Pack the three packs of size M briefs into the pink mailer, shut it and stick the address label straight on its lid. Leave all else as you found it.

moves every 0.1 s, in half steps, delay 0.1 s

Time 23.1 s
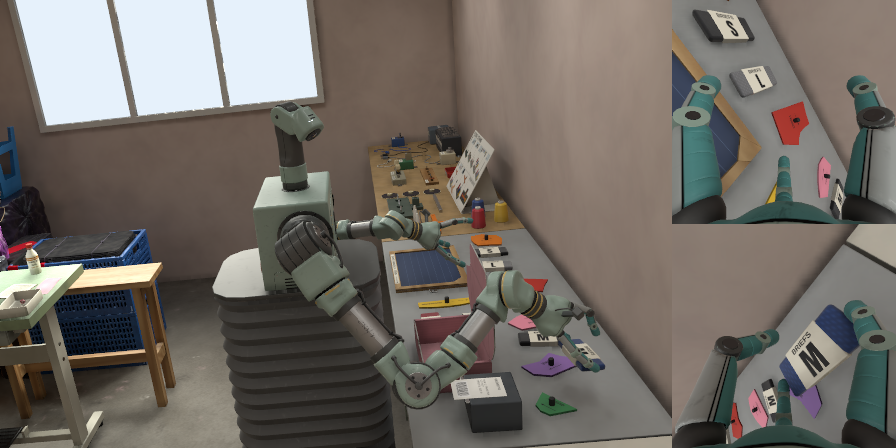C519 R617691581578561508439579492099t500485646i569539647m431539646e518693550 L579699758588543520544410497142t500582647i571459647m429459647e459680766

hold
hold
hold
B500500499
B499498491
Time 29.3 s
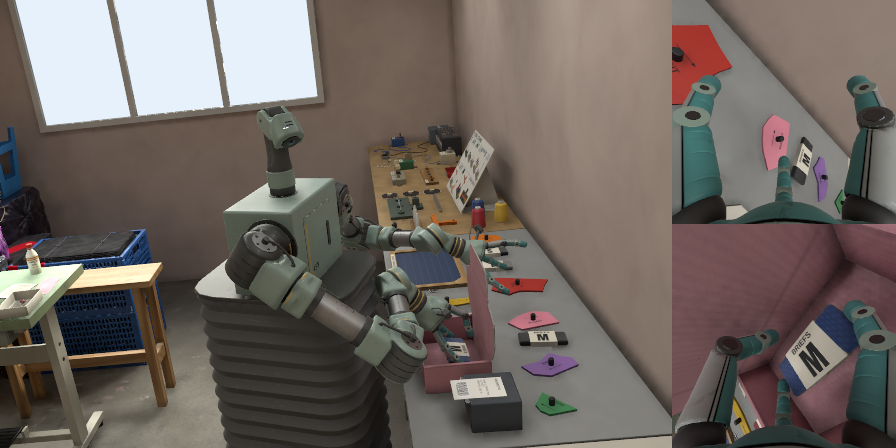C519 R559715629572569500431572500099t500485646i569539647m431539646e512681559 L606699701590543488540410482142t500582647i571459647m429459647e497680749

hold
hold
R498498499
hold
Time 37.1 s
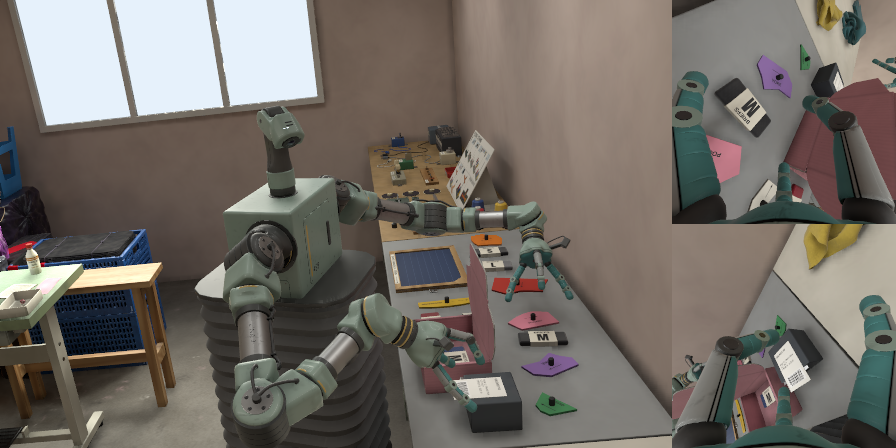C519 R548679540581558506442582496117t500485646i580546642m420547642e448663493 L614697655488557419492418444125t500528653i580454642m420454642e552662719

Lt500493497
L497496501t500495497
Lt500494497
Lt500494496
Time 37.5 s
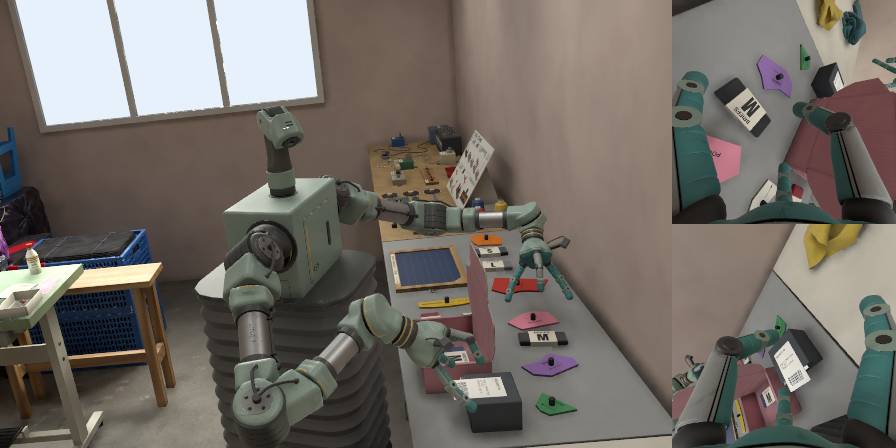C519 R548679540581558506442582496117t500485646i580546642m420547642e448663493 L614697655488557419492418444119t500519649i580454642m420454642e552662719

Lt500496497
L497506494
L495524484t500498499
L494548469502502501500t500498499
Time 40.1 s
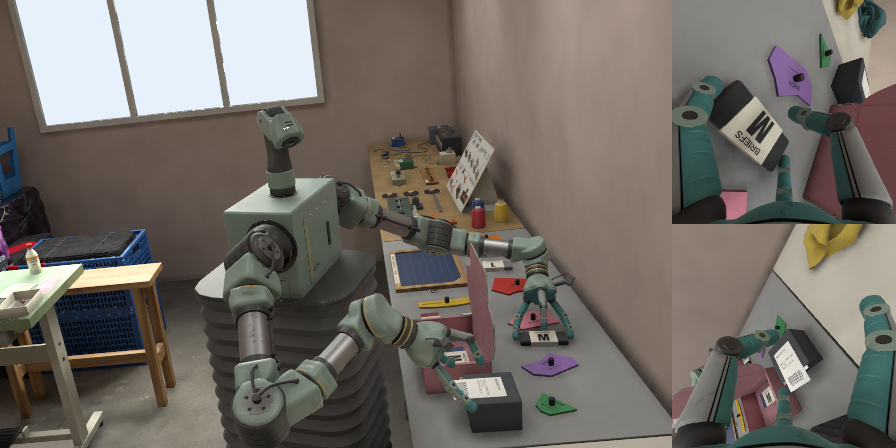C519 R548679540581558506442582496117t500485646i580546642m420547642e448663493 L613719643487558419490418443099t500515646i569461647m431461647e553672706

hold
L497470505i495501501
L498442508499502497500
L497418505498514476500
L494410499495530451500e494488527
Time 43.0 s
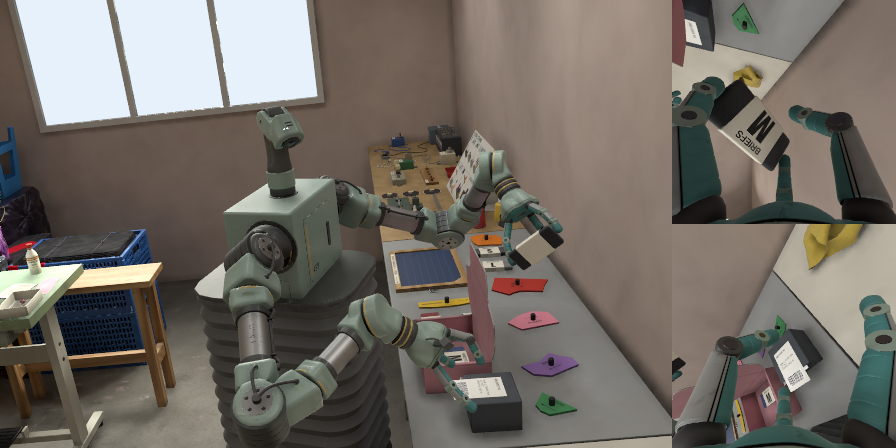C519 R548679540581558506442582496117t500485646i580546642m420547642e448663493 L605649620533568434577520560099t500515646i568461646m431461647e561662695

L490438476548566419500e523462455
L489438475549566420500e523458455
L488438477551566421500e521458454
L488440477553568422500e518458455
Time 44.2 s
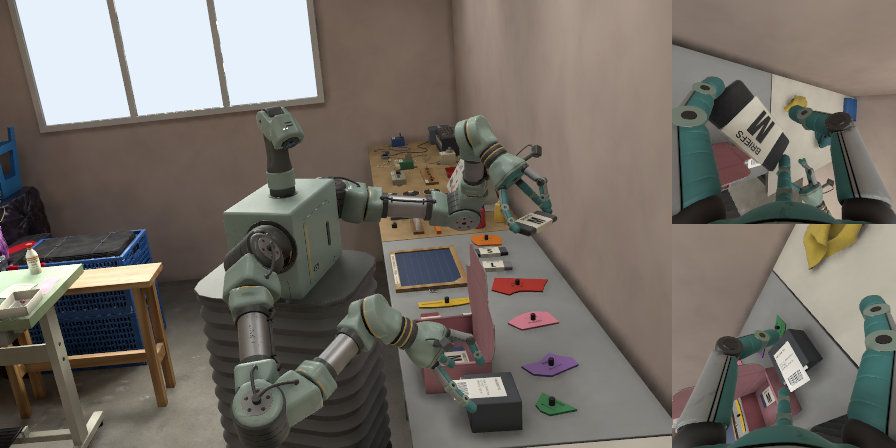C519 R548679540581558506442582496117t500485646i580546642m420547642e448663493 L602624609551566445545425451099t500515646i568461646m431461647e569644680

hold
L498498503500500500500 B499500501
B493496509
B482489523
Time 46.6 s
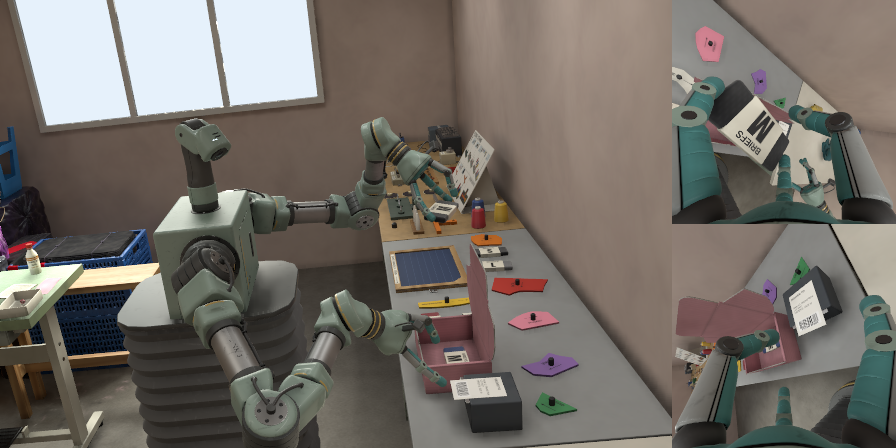C519 R530679564574557535448582475117t500485646i580546642m420547642e453663485 L557624648567566467559425470099t500515646i568461646m431461647e500644702

hold
L492520493501492498500
L488548484499484497500
L485582473497474496500e488570480
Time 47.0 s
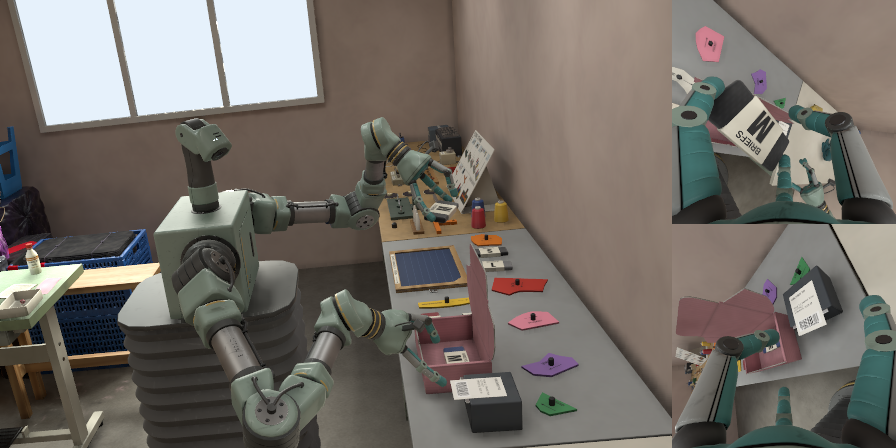C519 R530679564574557535448582475117t500485646i580546642m420547642e453663485 L556626648568566468559425471099t500515646i568461646m431461647e500646702

L482604467498468495500e485590466
L481616464498468495500e477604455
L484622463499468493500e469610448
L487622465498472495500e460612448
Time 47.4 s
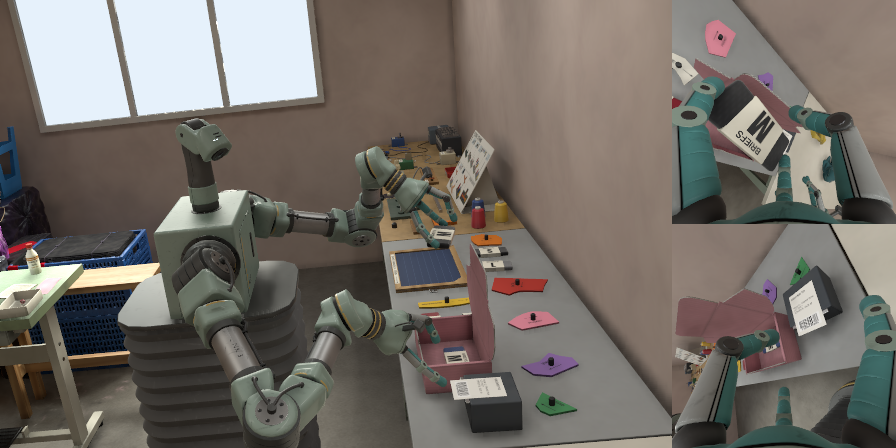C519 R530679564574557535448582475117t500485646i580546642m420547642e453663485 L554644642575564481561423483099t500515646i568461646m431461647e496663696

L492624466498474495500
L498622467498478495500
L502622467499480493500
L507620467498482492500
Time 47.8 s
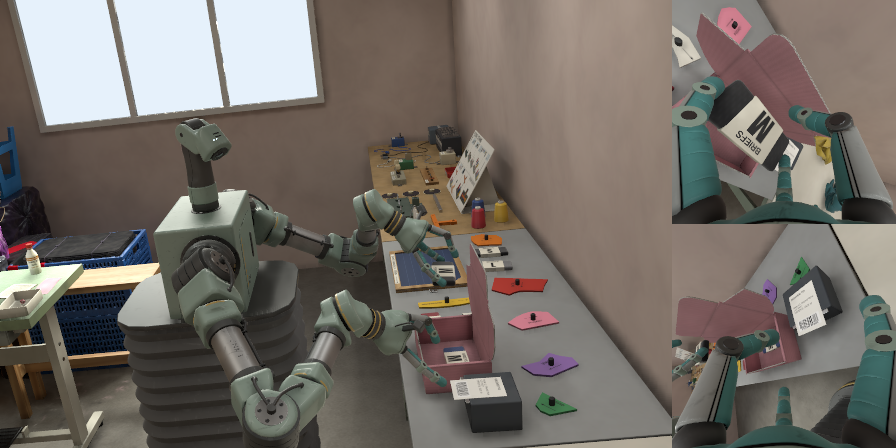C519 R530679564574557535448582475117t500485646i580546642m420547642e453663485 L553667636579561492561421493099t500515646i568461646m431461647e488680688

L511616467499484493500
L513598473498488495500
L511576476
L506546485499496497500
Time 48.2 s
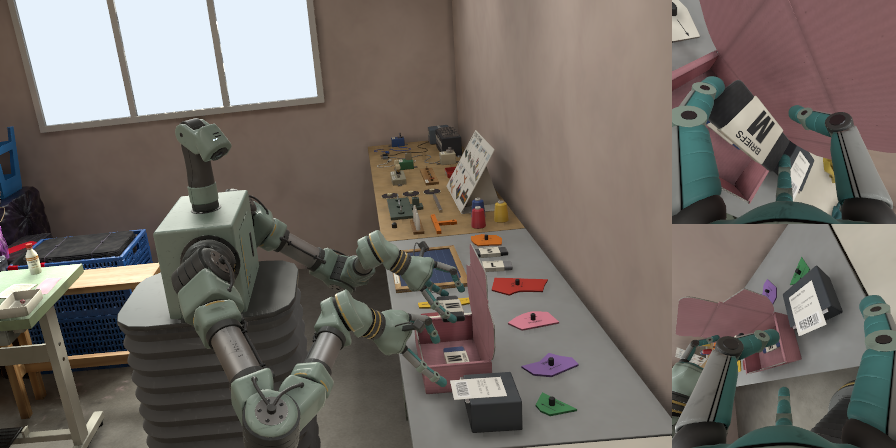C519 R530679564574557535448582475117t500485646i580546642m420547642e453663485 L556686630581558499558419499099t500515646i568461646m431461647e482687687

L503522495
hold
hold
hold
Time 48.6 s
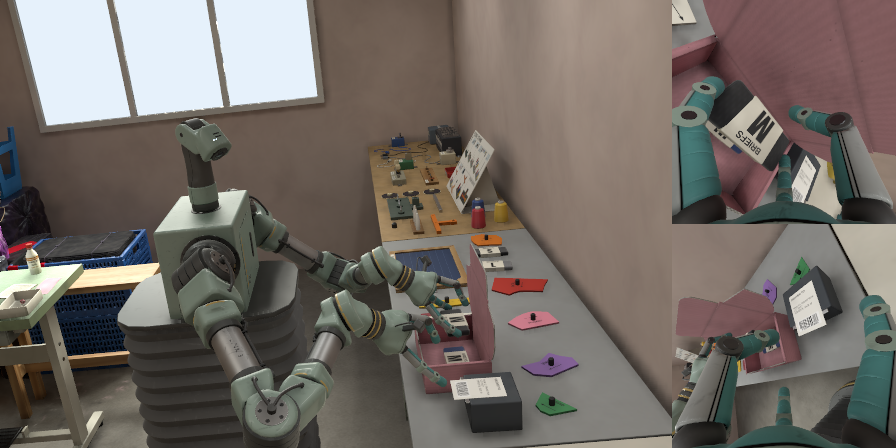C519 R530679564574557535448582475117t500485646i580546642m420547642e453663485 L557691629582557500557418500099t500515646i568461646m431461647e482688686

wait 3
L498496503
hold
L498496503
hold
hold
L501516503
L503538504500502500500
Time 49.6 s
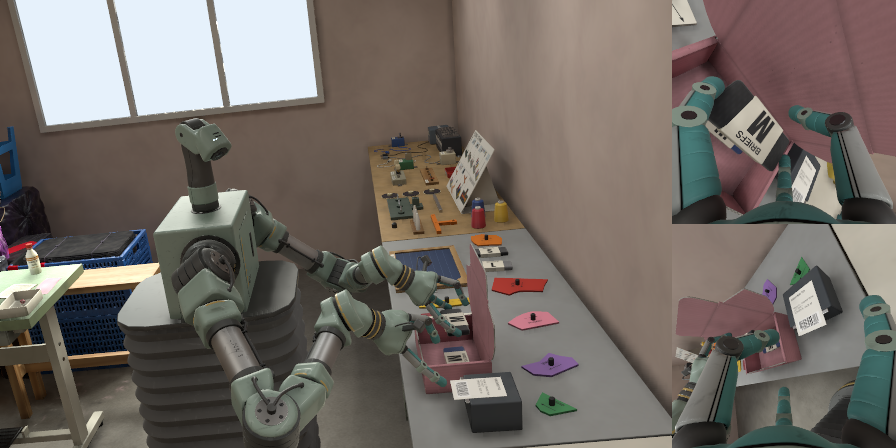C519 R530679564574557535448582475117t500485646i580546642m420547642e453663485 L557691629582557500557418500099t500515646i568461646m431461647e482687687

L505564503
L507578504498504499500
L506578501
L505570503
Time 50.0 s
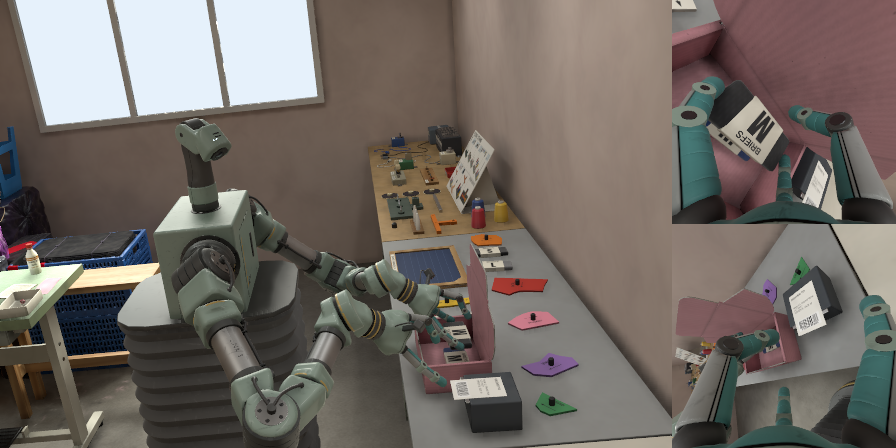C519 R530679564574557535448582475117t500485646i580546642m420547642e453663485 L558704629582557498557418499099t500515646i568461646m431461647e479689691

L503558502
L502548501
L501530503
L499514502
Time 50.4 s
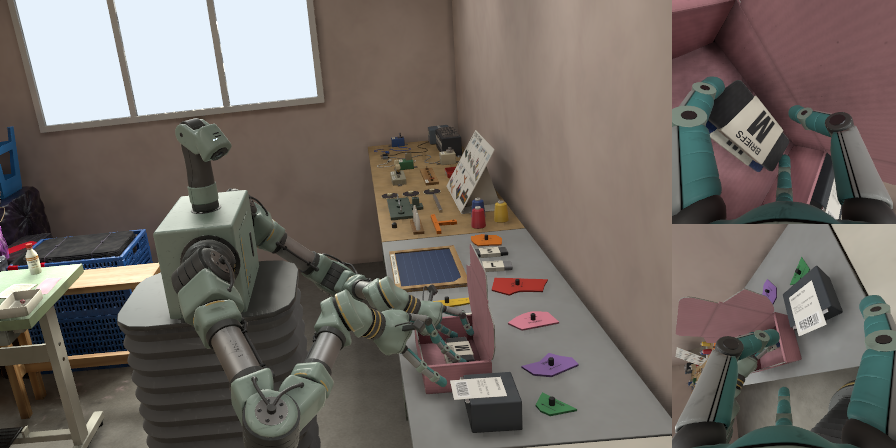C519 R530679564574557535448582475117t500485646i580546642m420547642e453663485 L559714629582557498557418499099t500515646i568461646m431461647e477691691

hold
hold
hold
Li505497498m495497498
Li507496497m493496497
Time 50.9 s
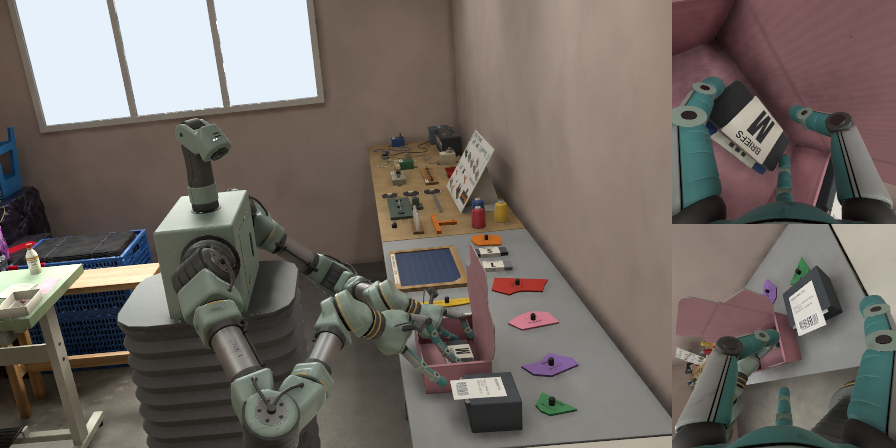C519 R530679564574557535448582475117t500485646i580546642m420547642e453663485 L559714629582557498557418499099t500515646i569461646m431461647e477691691

Li507496497m493496497
Li507496496m493496496
Li504497498m495496497
hold
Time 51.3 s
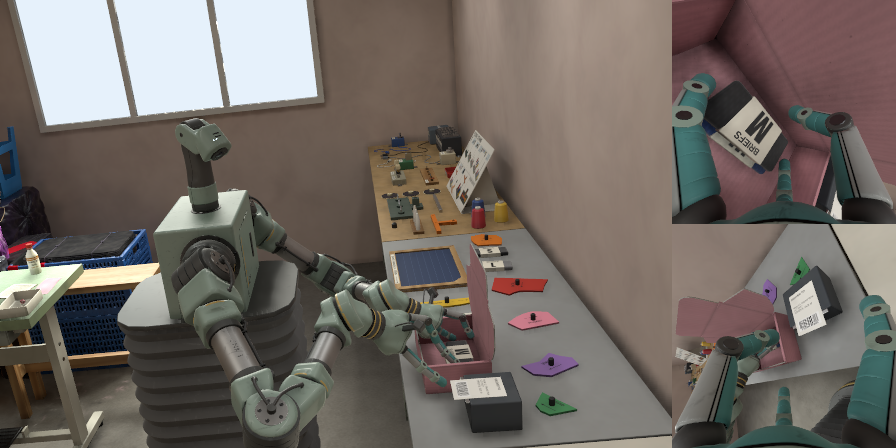C519 R530679564574557535448582475117t500485646i580546642m420547642e453663485 L559714629582557498557418499111t500515646i576456643m423457643e477691691

hold
Li501499500m499499500
Lm499499500
Lt500499500i501499500
Lt500499499i501499500
hold
Lt500499499
L497492501t500501501
L496470503
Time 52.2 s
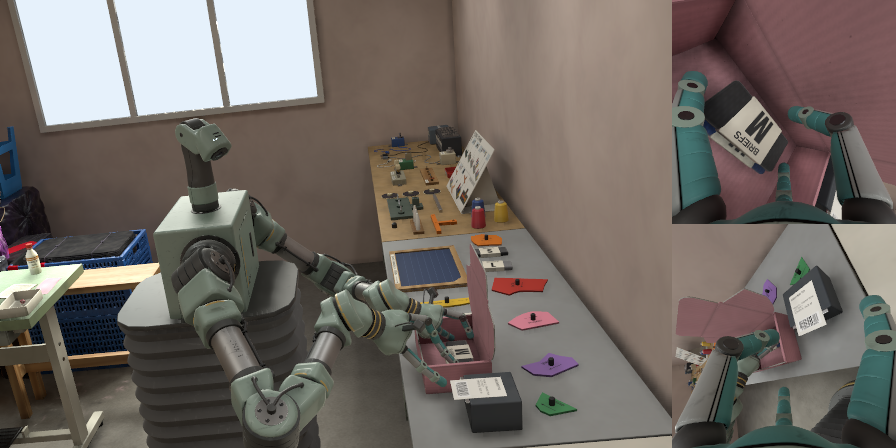C519 R530679564574557535448582475117t500485646i580546642m420547642e453663485 L559714629582557498557418499117t500514645i580453642m420454642e477691691

L493440501502500501500
L490408501
L484388505496498503500
L474388527472486505500e502502492
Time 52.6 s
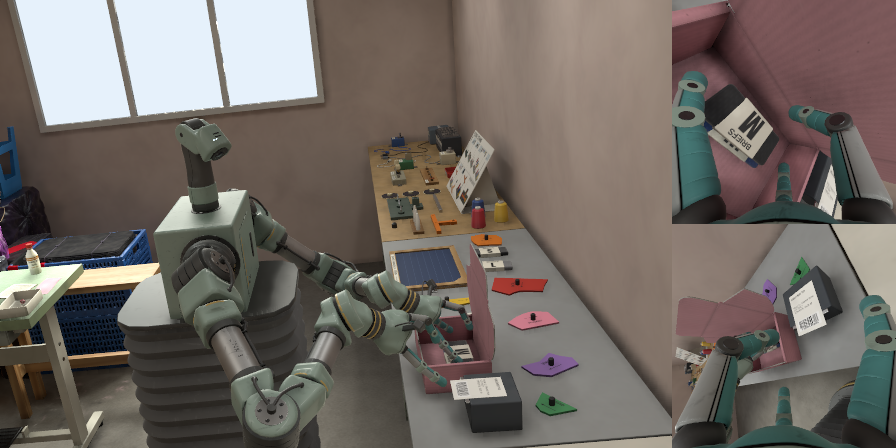C519 R530679564574557535448582475117t500485646i580546642m420547642e453663485 L558704629582558498558418499117t500515646i580453642m420454642e480689690

L464402553444472510500
L456426571422458516500
L457444577413452520500
L459462573411448524500
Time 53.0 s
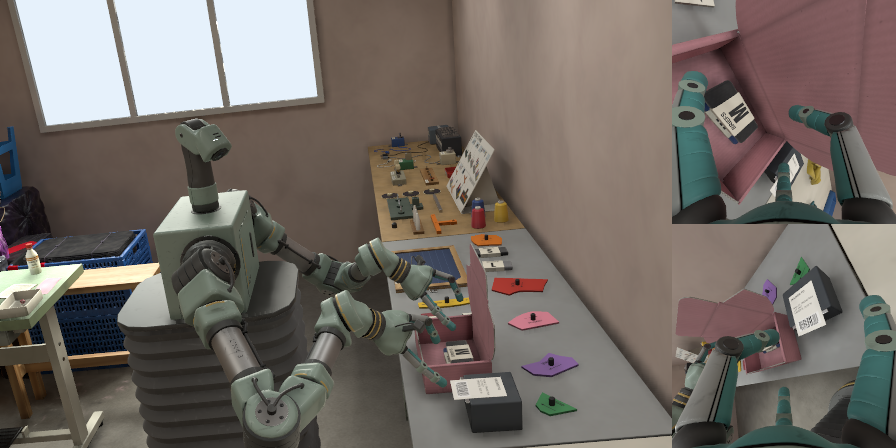C519 R530679564574557535448582476117t500485646i580546642m420547642e453663485 L552688638578562492560428535117t500515646i580453642m420454642e475693691

L464474569412446526500
L467482567414444530500e471528477
L471488564415442533500
L475494562418442537500
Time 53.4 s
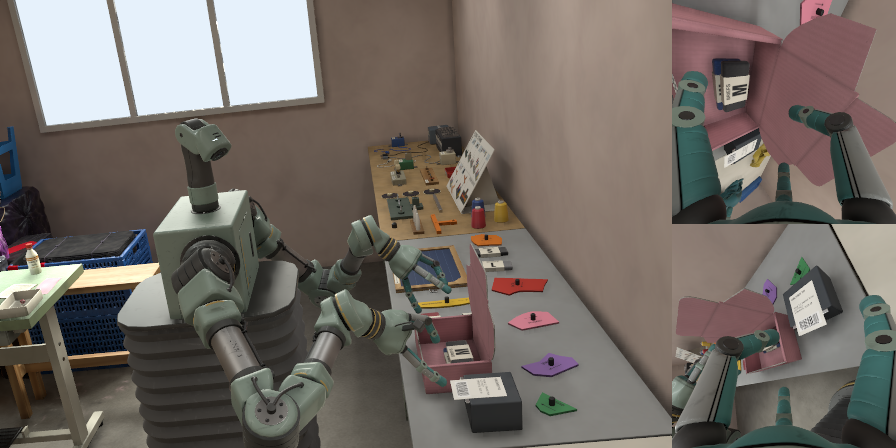C519 R530679564574557535448582475117t500485646i580546642m420547642e453663485 L546684649572567482549470582117t500515646i580453642m420454642e469698688

L479498559420440538500
L481502558420440540500
L483506555423438544500e493496528
L486508554425438545500e493492537
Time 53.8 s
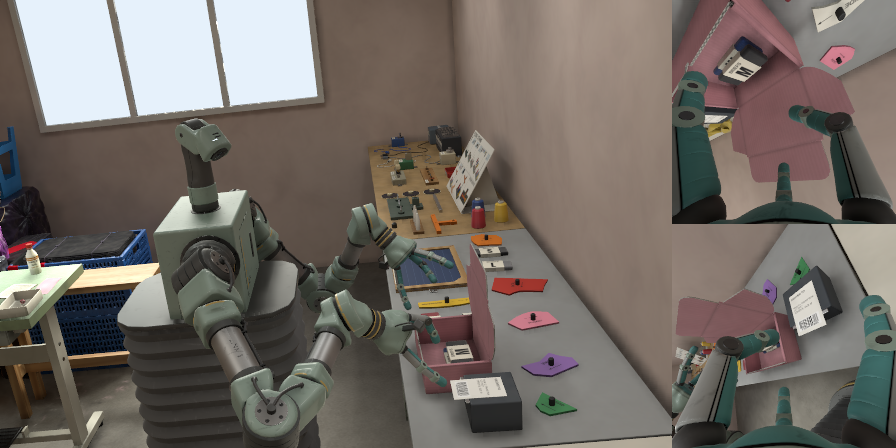C519 R530679564574557535448582475117t500485646i580546642m420547642e453663485 L542684659564571472516523596117t500515646i580453642m420454642e467699691

L488510550427438549500e494490544
L491510550429438550500e491486552
L493510546431438553500e492482555
L495512545434438557500e492480555
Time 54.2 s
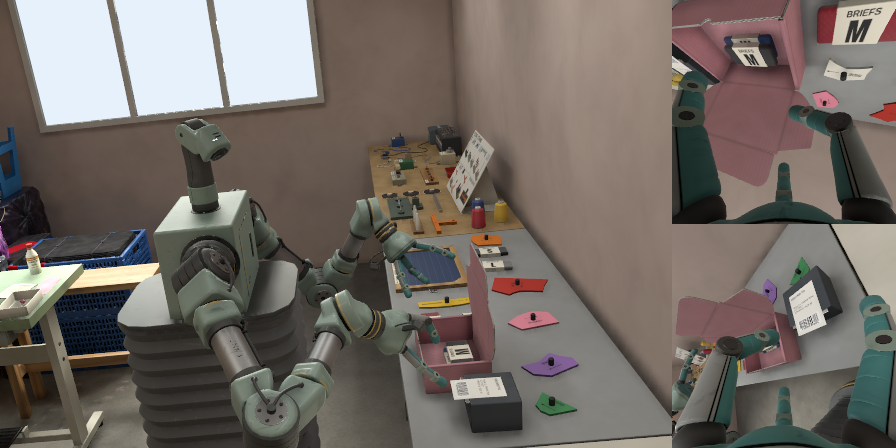C519 R530679564574557535448582475117t500485646i580546642m420547642e453663485 L540686667555574461471560574117t500515646i580453642m420454642e465697700

L496514544436440558500
L499514543439438560500
L500514541443438562500
L504514539445438566500e500472546
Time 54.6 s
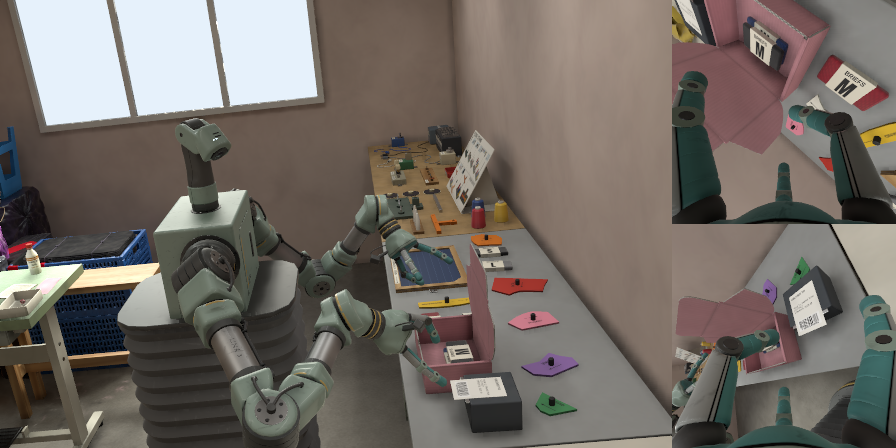C519 R530679564574557535448582475117t500485646i580546642m420547642e453663485 L540689674545575451428562530117t500515646i580453642m420454642e463693710

L505514537446438568500e503472540
L506516535449440570500e505470540
L506516535453440572500e505466540
L507516533458440575500e509462537
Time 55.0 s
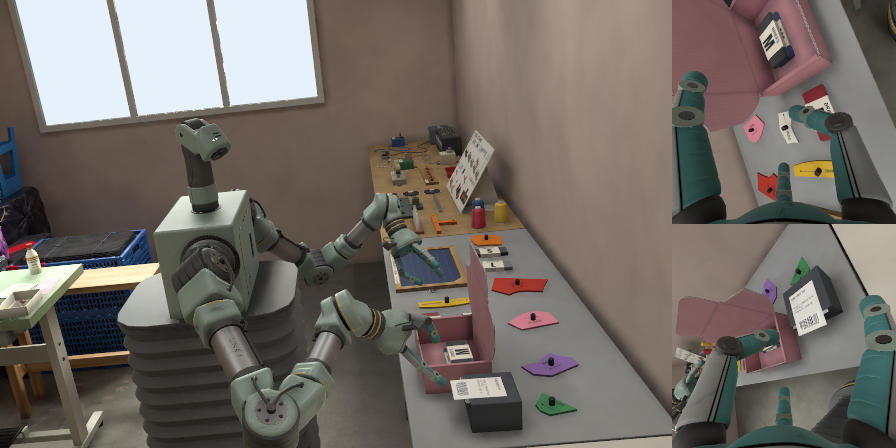C519 R530679564574557535448582475117t500485646i580546642m420547642e453663485 L541692681533574441406528483117t500515646i580453642m420454642e463688718

L508516532462440577500e513460535
L509516530465440579500e517456530
L509516530467442580500e522456526
L511516529470442582500e527454522
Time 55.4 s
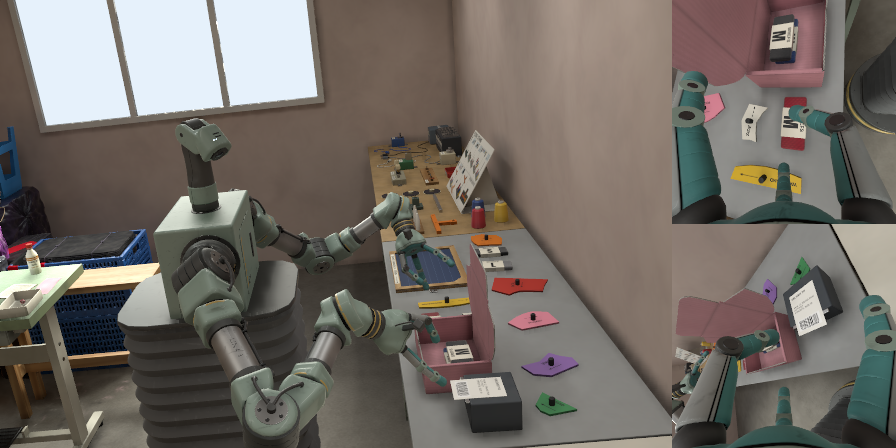C519 R530679564574557535448582475117t500485646i580546642m420547642e453663485 L542695686521572434418477449117t500515646i580453642m420454642e465680724

L511516529474442584500e532452516
L511516525477444586500e538450510
L511514525480446585500e543450501
L509514521484454574500
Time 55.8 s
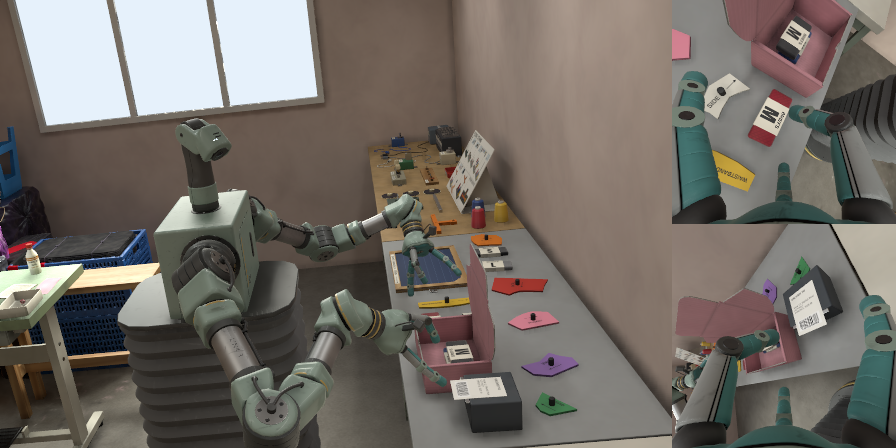C519 R530679564574557535448582475117t500485646i580546642m420547642e453663485 L544699690509568427462435435117t500515646i580453642m420454642e471672726

L506510517488464558500
L503504511494478536500
L500500504496488519500
hold
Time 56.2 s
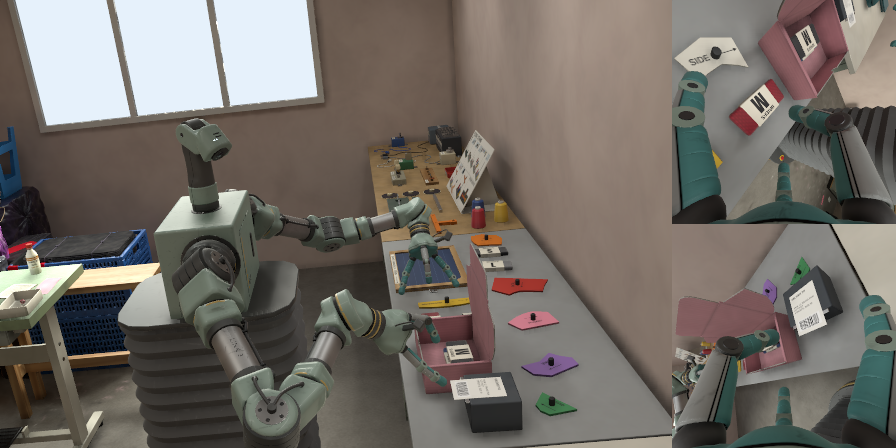C519 R530679564574557535448582475117t500485646i580546642m420547642e453663485 L545701693502564423499423436117t500515646i580453642m420454642e475667726

hold
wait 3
L497498496
hold
hold
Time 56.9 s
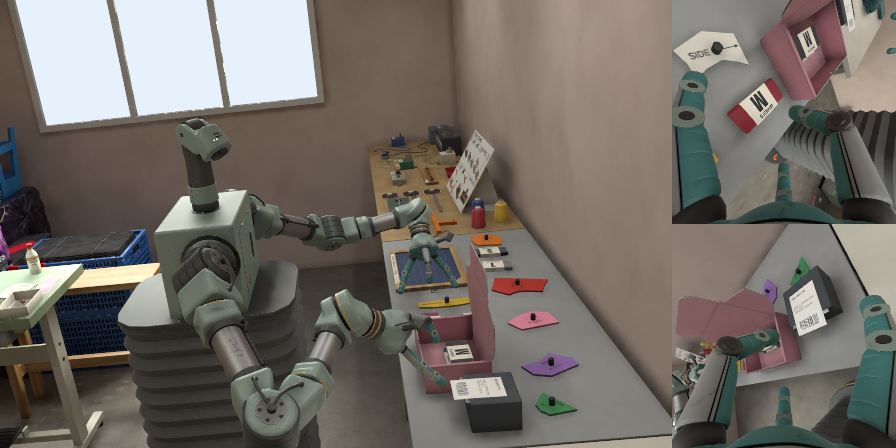C519 R530679564574557535448582475117t500485646i580546642m420547642e453663485 L545701693502564423501423436117t500515646i580453642m420454642e475667726

L497498498
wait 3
Li493505504m509505504
Li490506505m511507505
Li489507506m513508506
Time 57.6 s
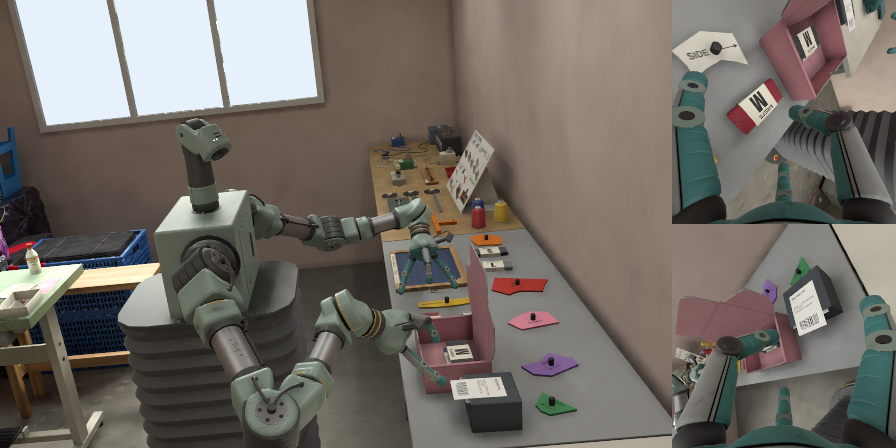C519 R530679564574557535448582475117t500485646i580546642m420547642e453663485 L545701693502564423501423436112t500515646i577455644m424456644e475668726

Li490506504m512507504
Li492504503m510506503
Li494503501m508504501
Li495503500m507504500
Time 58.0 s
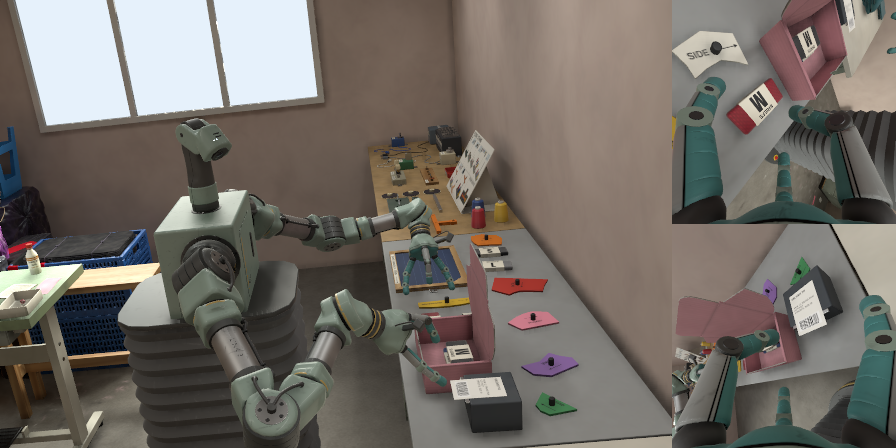C519 R530679564574557535448582475117t500485646i580546642m420547642e453663485 L545701693502564423501423436092t500515646i566462649m438464649e475668726

Li496503500m506503500
Li495503500m506504500
Li494503500m506504499
Li494503500m506504499
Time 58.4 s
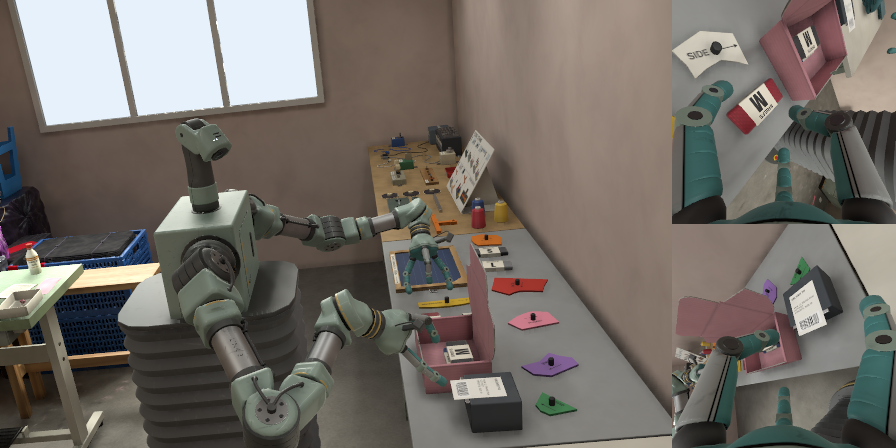C519 R530679564574557535448582475117t500485646i580546642m420547642e453663485 L545701693502564423501423436082t500515646i560466649m445468649e475668726

Li494503500m506503499
Li494504499m506503498
L497500496i497502499m503501499
L498514487i498501499m503502499
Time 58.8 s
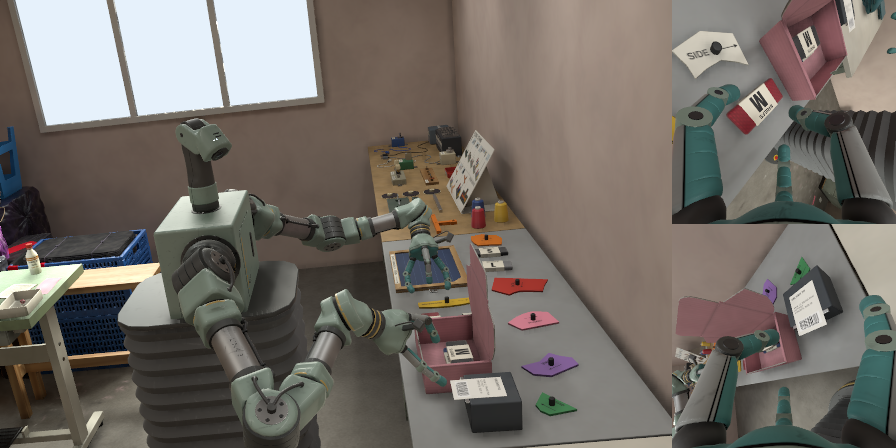C519 R530679564574557535448582475117t500485646i580546642m420547642e453663485 L545701693502564423501423436070t500515646i552470648m453473647e475668726

L498534476502502501500i497501500
L496558461i497502500
L496574450500504500500
L495576451i498502499
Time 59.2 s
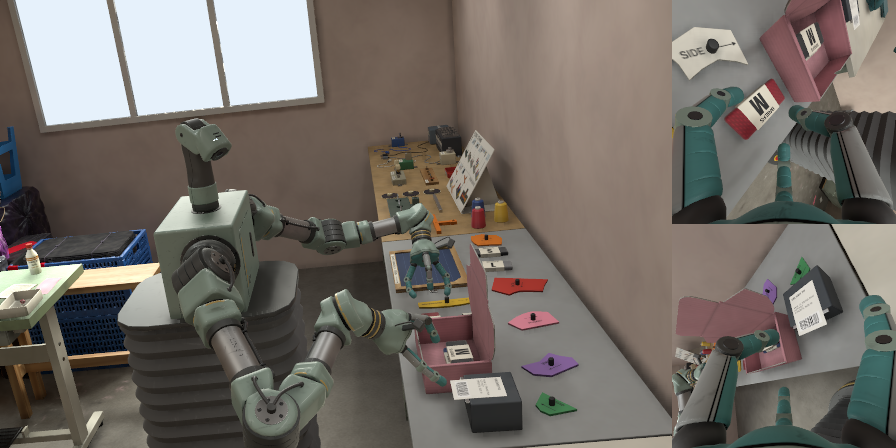C519 R530679564574557535448582475117t500485646i580546642m420547642e453663485 L545708688500565424501424435067t500515646i549471648m455474646e475672722

L496568459i498501499
L496556470i498501499
L496546479i498501499
L498528487
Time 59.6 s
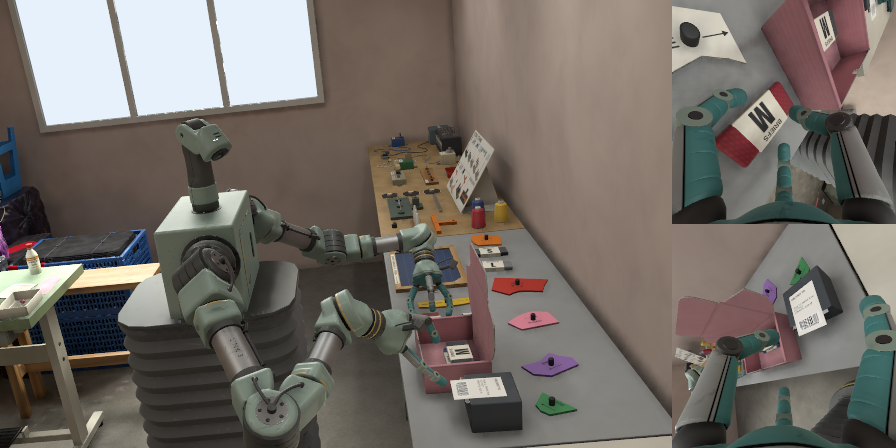C519 R530679564574557535448582475117t500485646i580546642m420547642e453663485 L545720681500564423500423436065t500515646i547473647m455474646e475677717

hold
L498500499
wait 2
Li494504500m506503500
Li495502501m504503501
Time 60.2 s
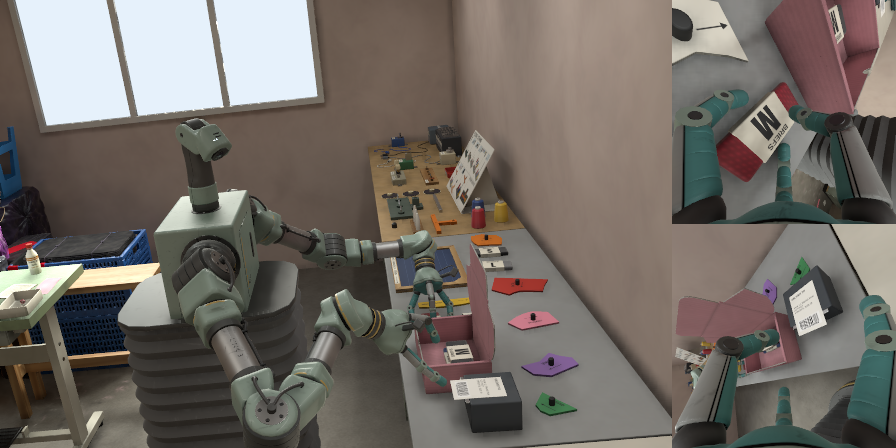C519 R530679564574557535448582475117t500485646i580546642m420547642e453663485 L545723680500564423500423436064t500515646i545474646m455474646e475678716

Li496502501m504502501
Li496502501m504502501
Li496503501m505502501
Li495503500m505503500
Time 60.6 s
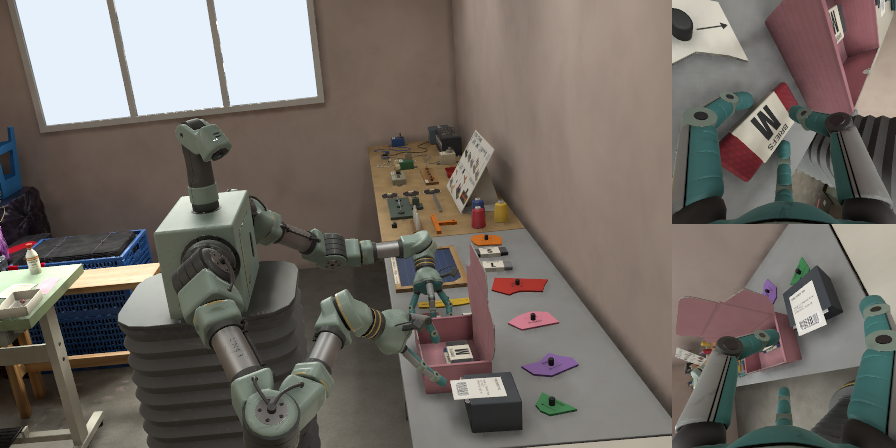C519 R530679564574557535448582475117t500485646i580546642m420547642e453663485 L545723680500564423500423436056t500515646i540477647m460477647e475678716

Li495503500m505503500
Li495503500m505503500
Li495503500m505503500
hold
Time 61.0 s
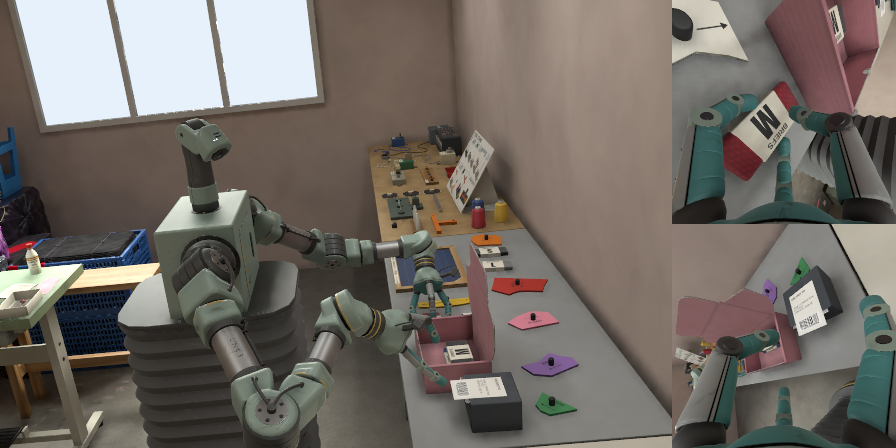C519 R530679564574557535448582475117t500485646i580546642m420547642e453663485 L545723680500564423500423436049t500515646i536480648m464480648e475678716

Li494502500m505502500
Li494501500
hold
L497494501
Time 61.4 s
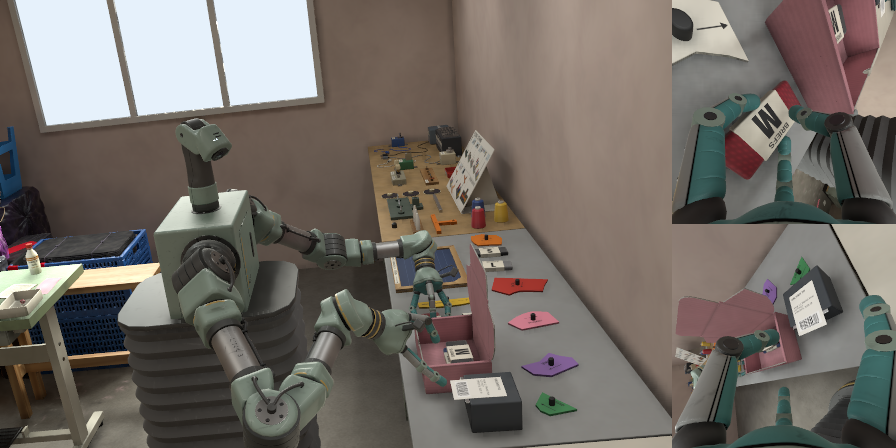C519 R530679564574557535448582475117t500485646i580546642m420547642e453663485 L545723680500564423500423436047t500515646i535481648m465481648e475678716

L498474512m506501499
L497452526502502497500e504482514
L498430533504508484500
L497422530504518468500
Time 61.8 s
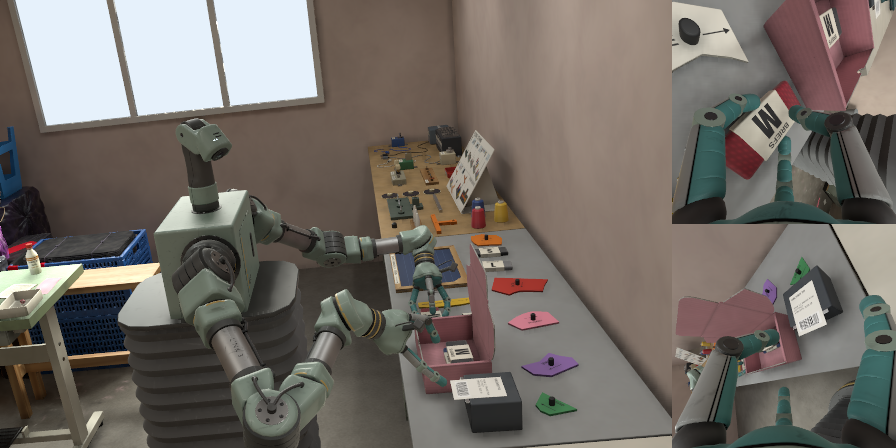C519 R530679564574557535448582475117t500485646i580546642m420547642e453663485 L545715684501565424495425435047t500515646i535481649m465481648e475676719

L497430514509532448500
L497444498512544429500
L495454484516552417500e477530496
L497458477520554415500
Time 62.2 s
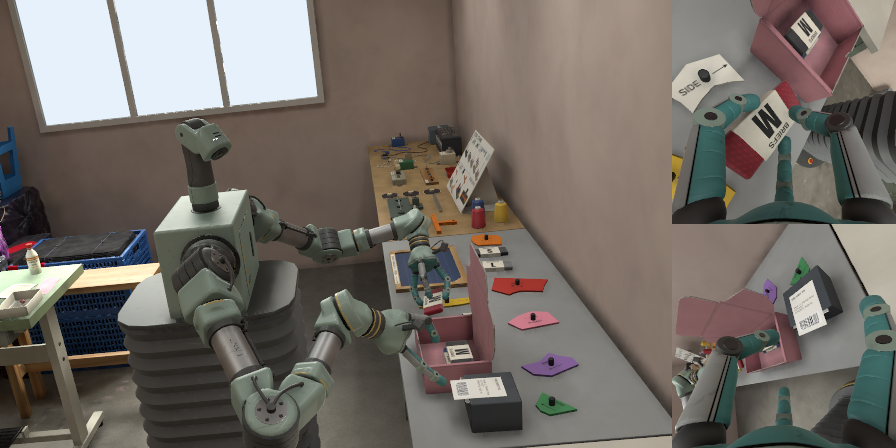C519 R530679564574557535448582475117t500485646i580546642m420547642e453663485 L545707685509568428455438436047t500515646i535481649m465481648e470677722

L496460475522556416500
L495462472525556418500
L494462469529558420500e491532472
L494464469531558419500e493534467
